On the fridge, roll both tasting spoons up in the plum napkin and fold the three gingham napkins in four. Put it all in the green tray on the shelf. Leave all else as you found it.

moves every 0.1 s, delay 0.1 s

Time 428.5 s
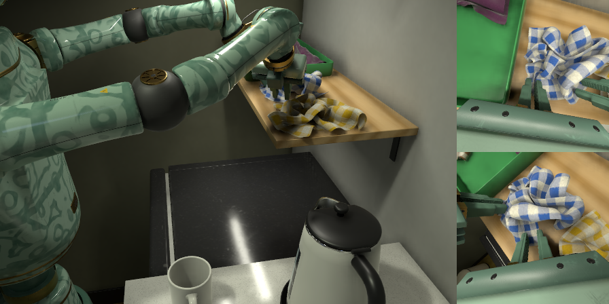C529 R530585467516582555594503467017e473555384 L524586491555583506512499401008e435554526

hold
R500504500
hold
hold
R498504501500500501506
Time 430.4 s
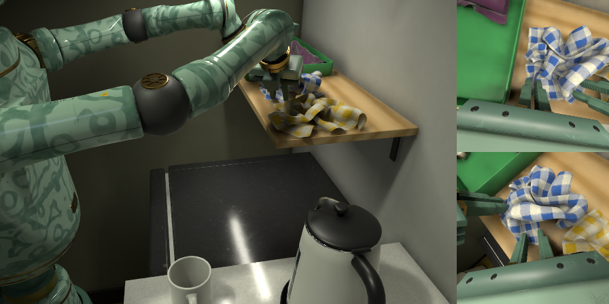C529 R529585468519581555594501465020e474556382 L524586491555583506512499401008e435554526

hold
R500504501499500501495
L500502500500500501500
hold
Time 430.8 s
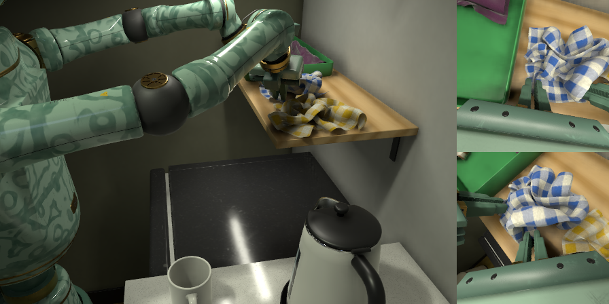C529 R529585468519582555594502465007e474556383 L524586491555583506512499401008e435554526

R500504500500500500495
hold
hold
hold
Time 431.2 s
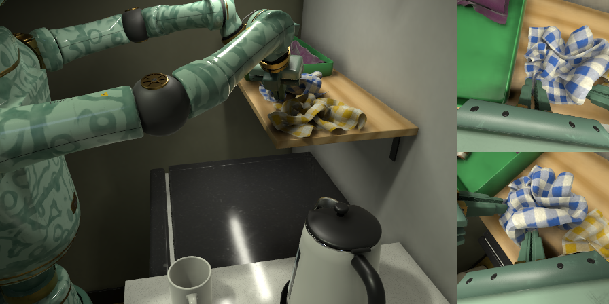C529 R529585468519581555594502465001e474556382 L524586491555584506512499401008e435554526

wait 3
R499498500499501500500 L500497501
R499492499499503499500 L499492501e500492499
R499484497499506499500 L497485502e498487500
R498479494499510499500 L495480503e497487501
R497478492500513499500 L493478504501499499500e496490503
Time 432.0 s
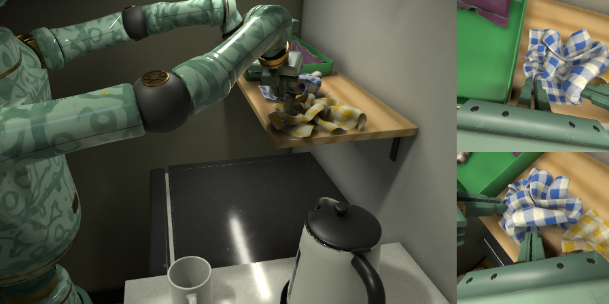C529 R529581467523582553591501460001e474552381 L524582491554584506512499401008e434550526

R497480490500515500500 L493479505
R498480490500516500500 L494480506500499499500
R498480490500516500500 L493480506500498498500
R497480490500515500500e499489496 L492480506
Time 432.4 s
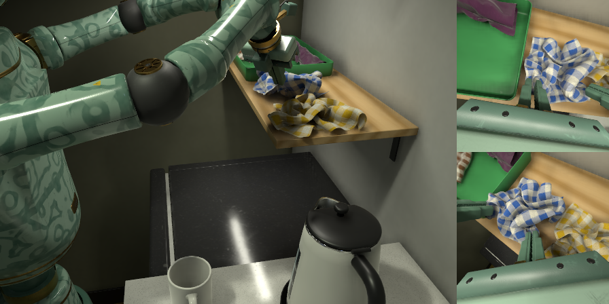C529 R528573463534582546580500440001e474547376 L521574494555583507514500401008e432546528

R497482489500514500500 L493481506500498499500
R498484490500514500500 L495484506
R499487491500512500500 L496487506500498500500
R498489494500509501500 L496490505
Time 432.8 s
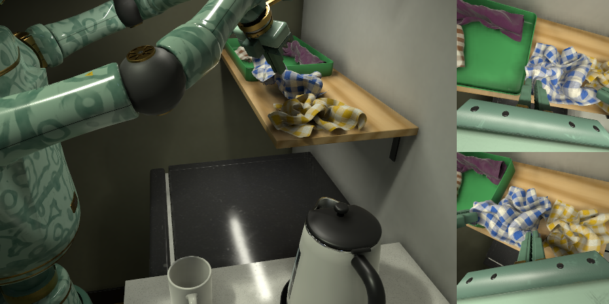C529 R527566459543582539566500425001e473542375 L519567496556582509516500401008e430542529

R498492496500506501500 L497493503
R499496498499504500500 L498496501
hold
R500500500500500500500
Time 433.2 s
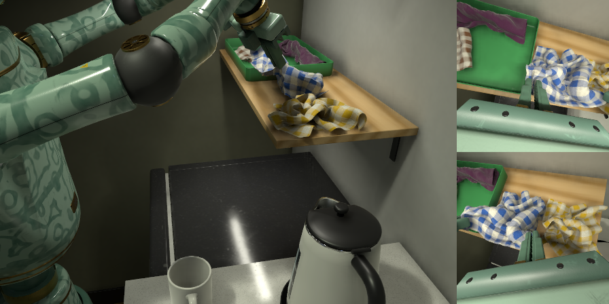C529 R527563457546582534560500420001e472540376 L518564498556582510517500402008e430542529

L499499500500500499500
hold
R499499499
L500500500
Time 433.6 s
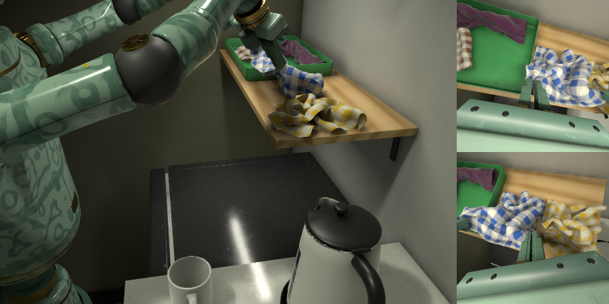C529 R527563457545582535560500420001e472540375 L518564498557582509517499401008e429542529

hold
hold
hold
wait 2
R497494497500504500500 L497494500500499500500
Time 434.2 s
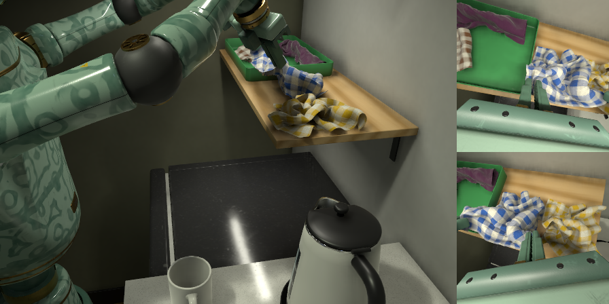C529 R527563457545582535560500420001e472540375 L518564498557582509517499402008e430542529

R495488495500508499500 L493489501500498499500
R491481492501512499500 L488482502501498499500
R488477491501514499500 L485479503501498499500
R485475490500515499500 L483476502
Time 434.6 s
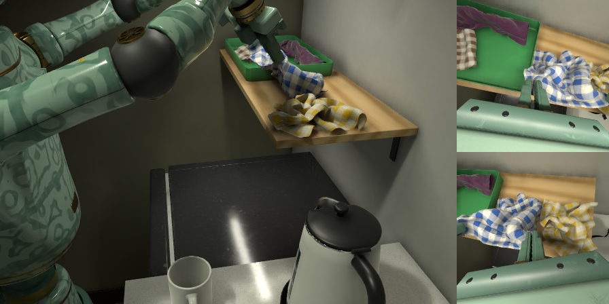C529 R524558455550581530550501413001e471535374 L515559498557581511520500402008e427538530

R483475490500514500500 L481476501500499500500
R480475490500514500500 L477474500
R477474489500513500500 L474474499
R473475489500511500500 L472475498
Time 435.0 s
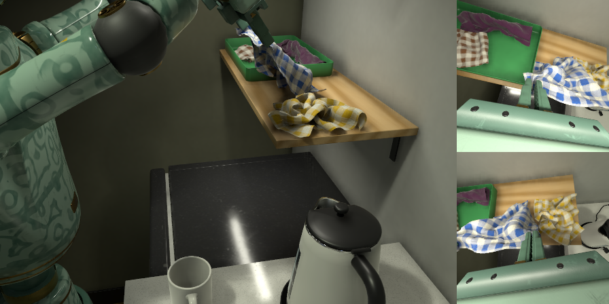C529 R517548451556581519531500405001e467526374 L507549499558581512521500402008e422533532

R471477489500509501500 L470478497
R470481490499505502500 L468481495500500501500
R468484491499501504500 L467484495499500503500
R465487491498500505500 L465488494499500506500
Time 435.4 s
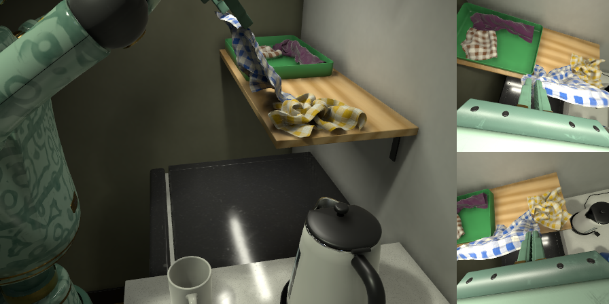C529 R505539447557581512521500402001e462518372 L494540498557581512521500402008e415527535

R464491491498500507500 L464492493499499507500
R465499491498500508500 L465500493499499508500
R467509492498500508500 L467510493498500508500
R472521493498500508500 L471521494498500509500
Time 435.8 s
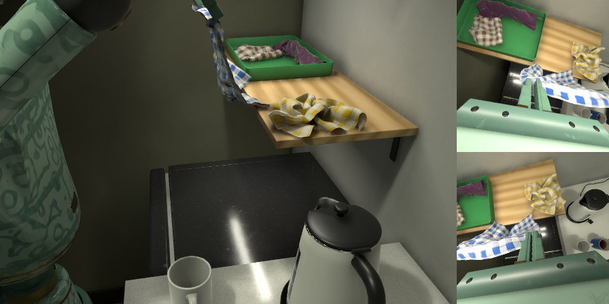C529 R491537443549587511521500402001e460514369 L480538495550586510521500402008e408523537

R476529495498500509500 L476529495498500509500
R483533496498500508500e513518497 L483532497499500508500
R489533497498500507500e514521499 L489533498499500507500
R493531498498500506500 L493532499499500506500
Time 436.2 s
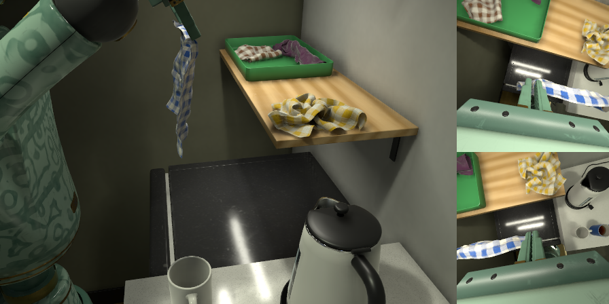C529 R482548441539592509521500402001e464521367 L471550493540591508521500402008e406526540

R495529499499500505500 L495530499499500505500e500509505
R497523499 L497523499499500504500
R498516499499499502500 L498516499
R499508499 L499508500
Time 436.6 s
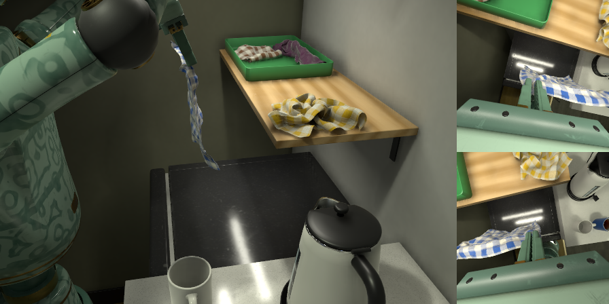C529 R480559441534594508521501402001e468527367 L469561492534594507521499402008e406530542

R499503500500500500500 L499503500
hold
L500500499500500500495
hold
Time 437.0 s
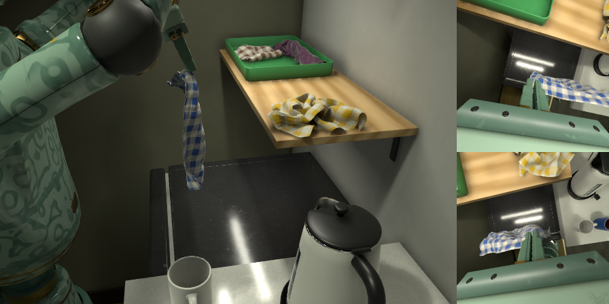C529 R480561441533594507521500402001e468527366 L469562493534594507521500402004e406530542

hold
hold
hold
hold
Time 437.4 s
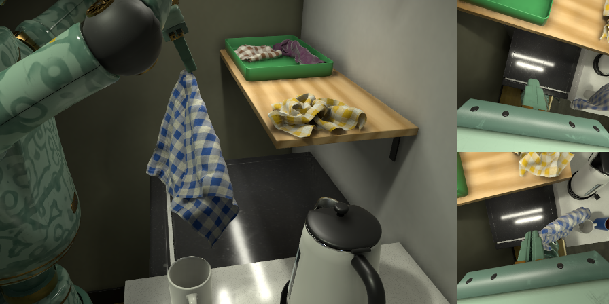C529 R480561441533594507521500402001e468527366 L469562492534594507521499402000e406530542

hold
hold
hold
hold
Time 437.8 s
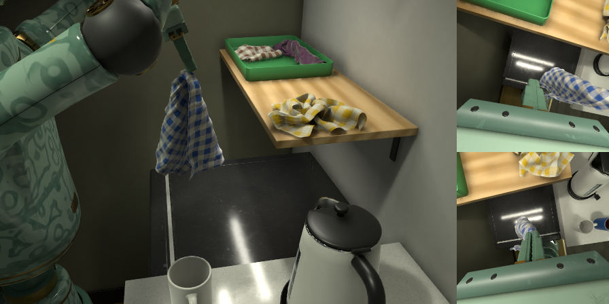C529 R480561441533594507521500402001e468527366 L469562492534594507521499402000e406530542

hold
hold
hold
hold
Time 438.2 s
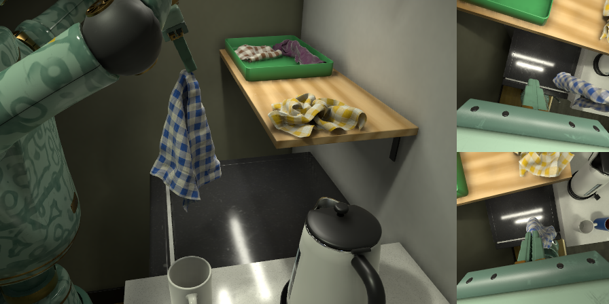C529 R480561441533594507521500402001e468527367 L469562492534594507521499402000e406530542

hold
hold
hold
hold
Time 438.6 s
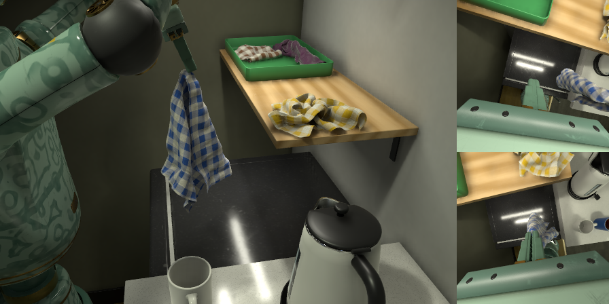C529 R480561441533594507521500402001e468527367 L469562492534594507521499402000e406530542

hold
hold
hold
hold
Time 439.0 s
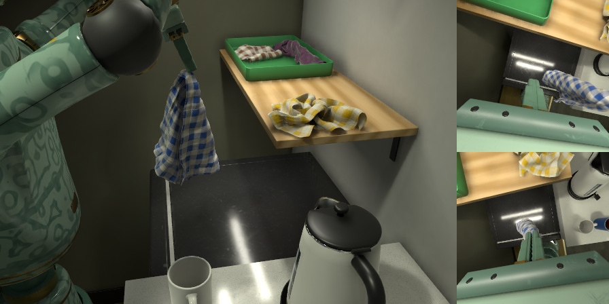C529 R480561441533594507521500402001e468527367 L469562492534594507521499402000e406530542

hold
hold
hold
hold
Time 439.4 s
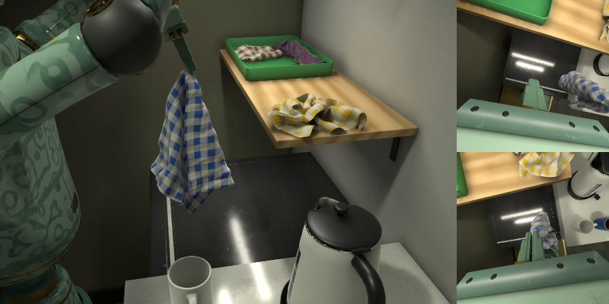C529 R480561441533594507521500402001e468527366 L469562492534594507521499402000e406530542

hold
hold
hold
hold
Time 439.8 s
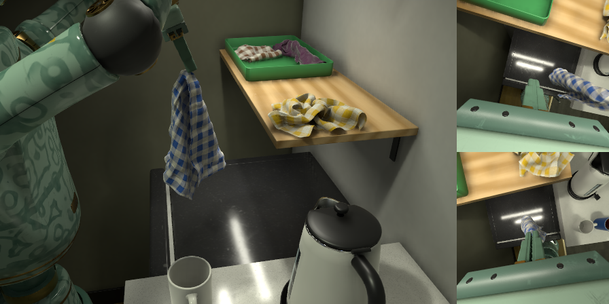C529 R480561441533594507521500402001e468527366 L469562492534594507521499402000e406530542

hold
hold
hold
hold
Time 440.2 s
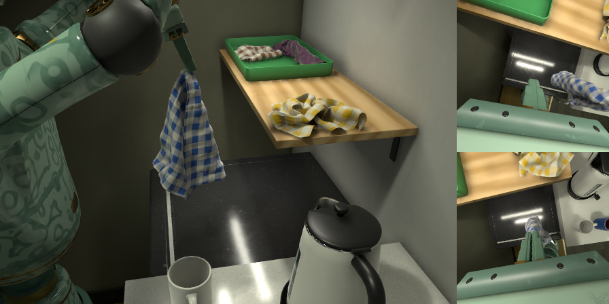C529 R480561441533594507521500402001e468527366 L469562492534594507521499402000e406530542

hold
hold
hold
hold
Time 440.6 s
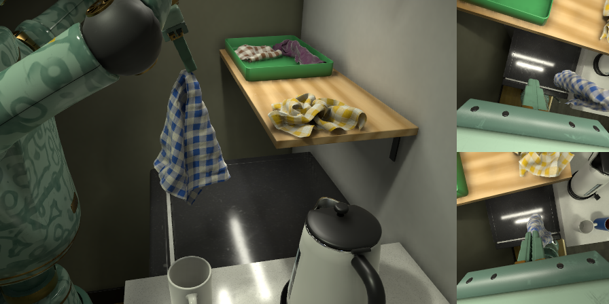C529 R480561441533594507521500402001e468527366 L469562492534594507521499402000e406530542

hold
hold
hold
hold
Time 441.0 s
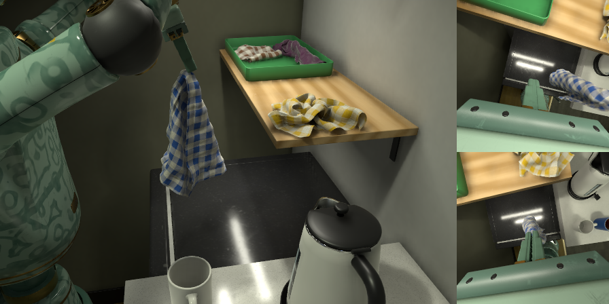C529 R480561441533594507521500402001e468527367 L469562492534594507521499402000e406530542

hold
hold
hold
hold
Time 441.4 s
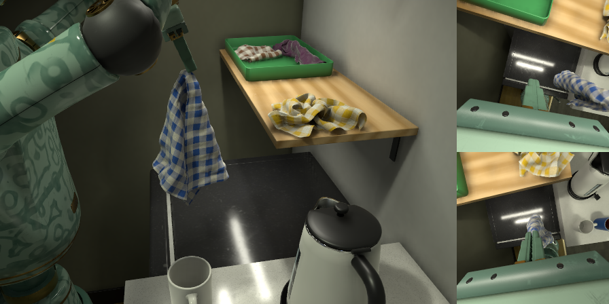C529 R480561441533594507521500402001e468527366 L469562492534594507521499402000e406530542

hold
hold
hold
hold
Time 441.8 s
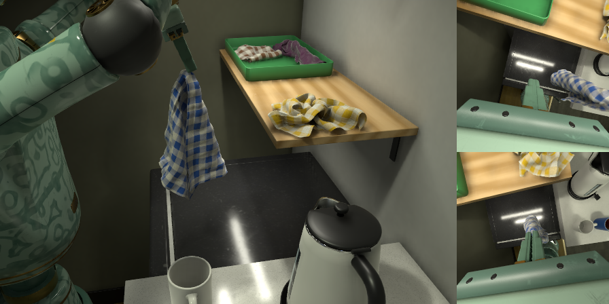C529 R480561441533594507521500402001e468527367 L469562492534594507521499402000e406530542

hold
hold
hold
hold
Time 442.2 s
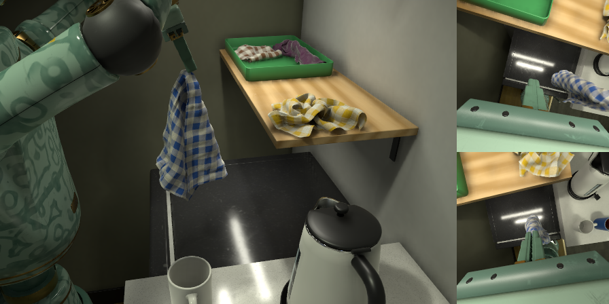C529 R480561441533594507521500402001e468527367 L469562492534594507521499402000e406530542

hold
hold
hold
hold
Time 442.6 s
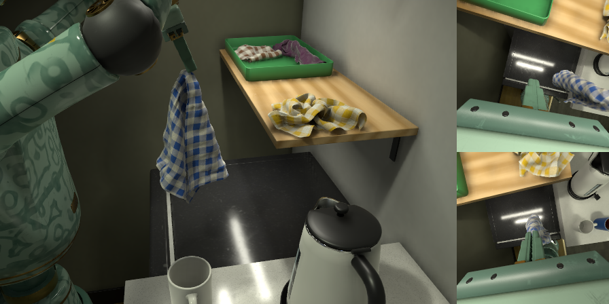C529 R480561441533594507521500402001e468527367 L469562492534594507521499402000e406530542

hold
hold
hold
hold
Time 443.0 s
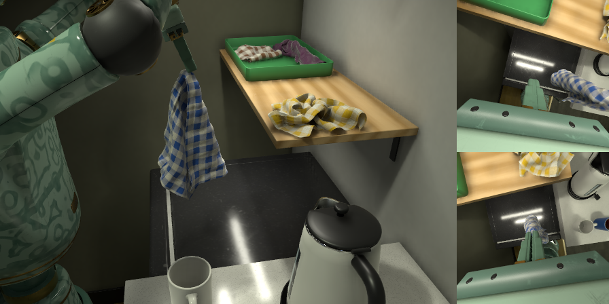C529 R480561441533594507521500402001e468527366 L469562492534594507521499402000e406530542

hold
hold
hold
hold
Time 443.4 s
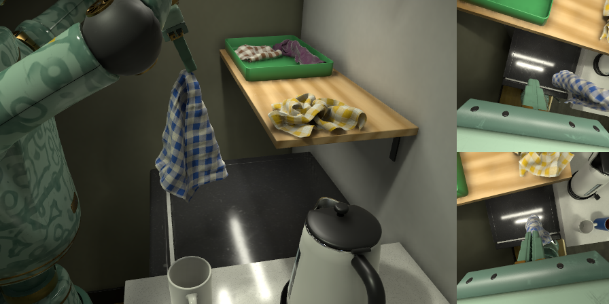C529 R480561441533594507521500402001e468527367 L469562492534594507521499402000e406530542

hold
hold
hold
hold
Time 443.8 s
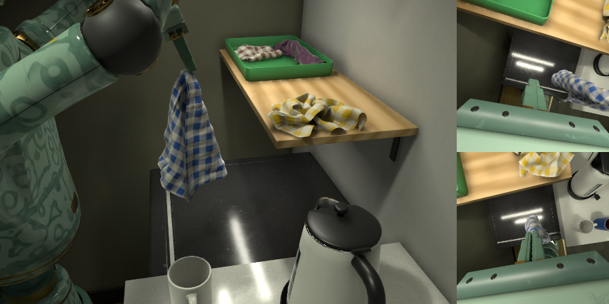C529 R480561441533594507521500402001e468527367 L469562492534594507521499402000e406530542

hold
hold
hold
hold
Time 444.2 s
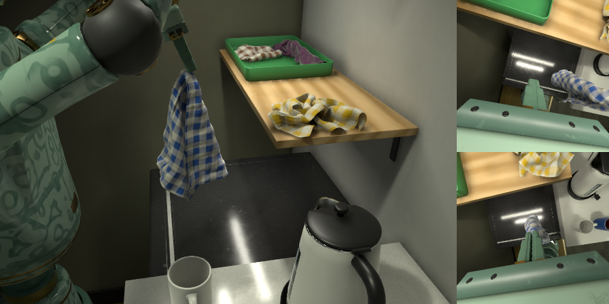C529 R480561441533594507521500402001e468527366 L469562492534594507521499402000e406530542

hold
hold
hold
hold
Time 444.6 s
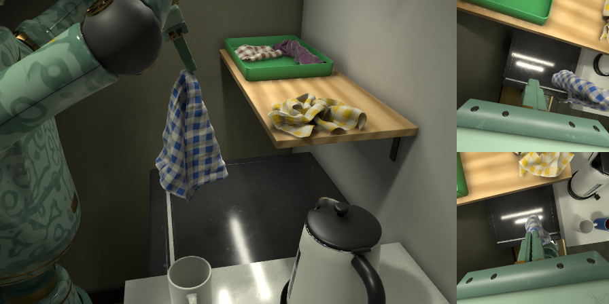C529 R480561441533594507521500402001e468527367 L469562492534594507521499402000e406530542

hold
hold
hold
hold
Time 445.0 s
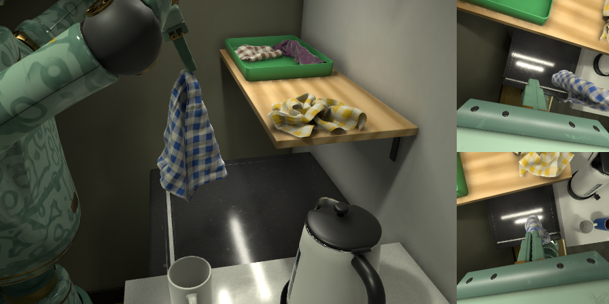C529 R480561441533594507521500402001e468527366 L469562492534594507521499402000e406530542

L499500499500499500510
L499504497500496502506
L500510494499493504509
L500515491498488506500
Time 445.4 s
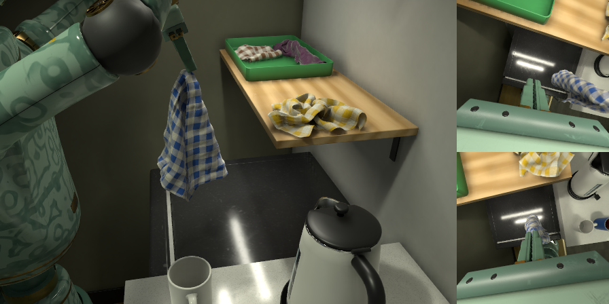C529 R480561441534594507521500402001e468527367 L469564491531595508526500403006e408529541

L500518489497485507507
L499520487496484508500
L499520487496484508506
L498519488496484508500
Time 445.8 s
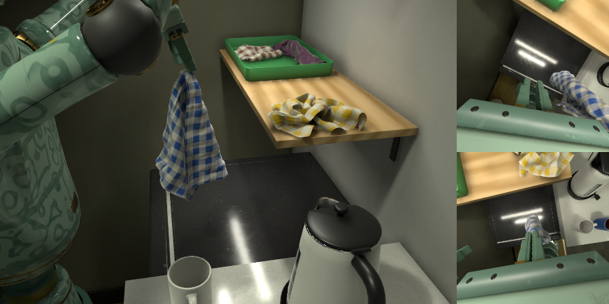C529 R480561441534594507521500402001e468527367 L469572486518598509547499412019e413527536

L498518488495485508503
L498517488494485508500
L498516489495485507503
L498516489494485507500
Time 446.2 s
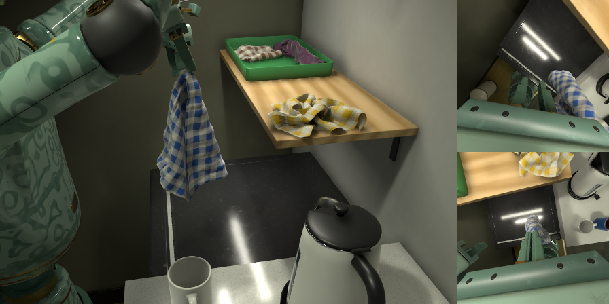C529 R480561441534594507521500402001e468527367 L468580482505600505565500424025e418528533

L498516489493485507500
L498516489492485506500
L498515489491485506505
L497514489491484505500
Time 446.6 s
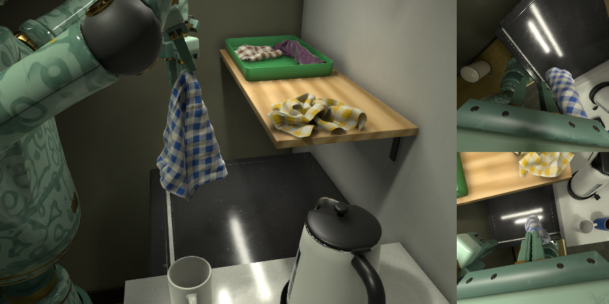C529 R480561441533594508521500402001e468527367 L467587477495600494580500440030e420531533

L497514489490484505503
L497514489490485505500
L497513489490485504500
L497512488491486504500
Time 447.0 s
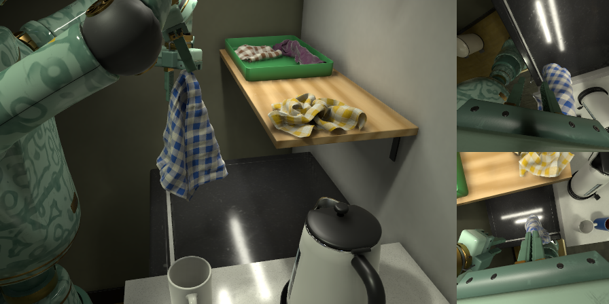C529 R480561441533594508521500402001e468527366 L466593472491597479592500460033e420536535

L496511488490486504503
L495510488490486503500
L494509488489485502500e491509510
L493508487489485501500
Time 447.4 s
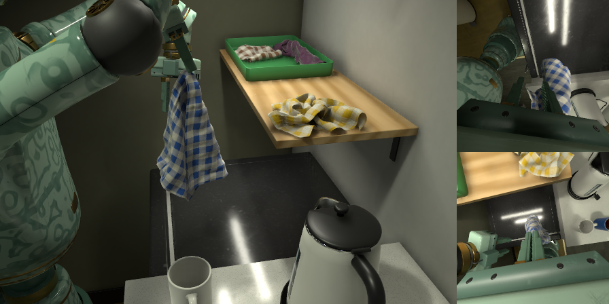C529 R480561441533594508521500402001e468527366 L464597467493593463598500480036e418540539

L492508487489486501503
L491509486488486501500
L491510485487486500500
L491511484487487499500
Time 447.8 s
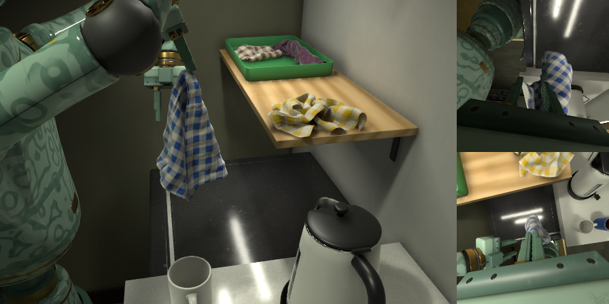C529 R480561441533594508521500402001e468527367 L461601461501585448600500501039e413546544

L490512482487488499500
L490512481488490499500
L491512481489491498500
L493510484491493498500
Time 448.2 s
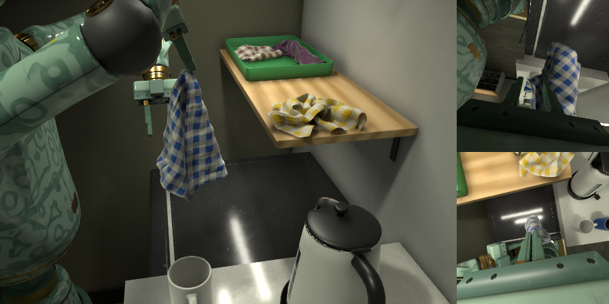C529 R480561441533594508521500402001e468527367 L457606454511575435599500517039e410553548

L494507488493496499500
L496503494
L498501498499499500500
hold
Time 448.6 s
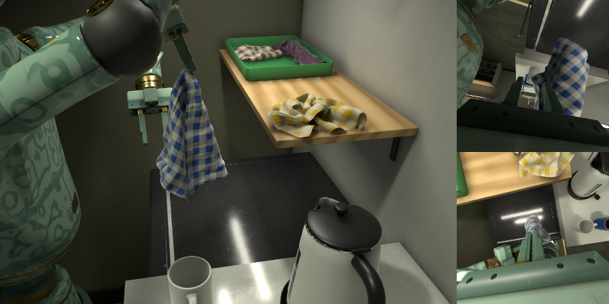C529 R480561441533594507521500402001e468527367 L455608451515571431598500521039e409555548

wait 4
L499499499
hold
hold
hold
